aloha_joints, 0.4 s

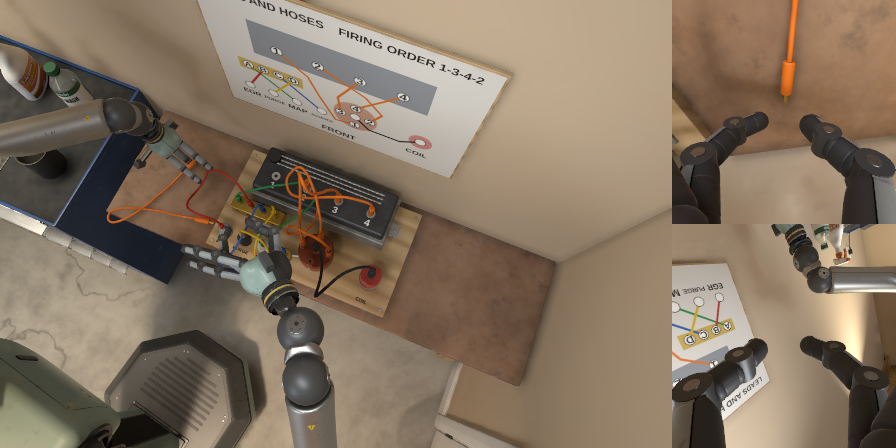R joints 62 64 -24 115 -55 23 12, 551 -159 453, 41 88 -26, -86 46 22, 27, tips 0 -23 145, 23 102 129, 0 21 146, -23 103 129. L joints 108 26 -125 71 -60 19 39, 689 229 96, 15 -6 -99, 16 99 -3, 25, tips 0 22 145, 23 -103 129, 0 -21 147, -23 -103 129. Torso joints 703. Base. Camera 435 -447 1309, 25 16 -96, 54 -84 0
[1.876, 0.453, -2.183, 1.238, -1.046, 0.339, 0.678, 0.20, 0.000, 0.022, 0.145, 0.023, -0.103, 0.129, 0.000, -0.021, 0.147, -0.023, -0.103, 0.129, 1.083, 1.118, -0.425, 2.014, -0.966, 0.402, 0.212, 0.21, 0.000, -0.023, 0.145, 0.023, 0.102, 0.129, 0.000, 0.021, 0.146, -0.023, 0.103, 0.129, 0.703, 0.000, 0.000, 0.000]

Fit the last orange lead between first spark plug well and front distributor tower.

[1.866, 0.437, -2.180, 1.224, -1.056, 0.335, 0.665, 0.20, 0.000, 0.022, 0.145, 0.023, -0.102, 0.130, 0.000, -0.021, 0.147, -0.023, -0.102, 0.129, 1.082, 1.118, -0.425, 2.014, -0.965, 0.402, 0.211, 0.21, 0.000, -0.023, 0.144, 0.023, 0.102, 0.129, 0.000, 0.022, 0.147, -0.023, 0.102, 0.129, 0.703, 0.000, 0.000, 0.000]
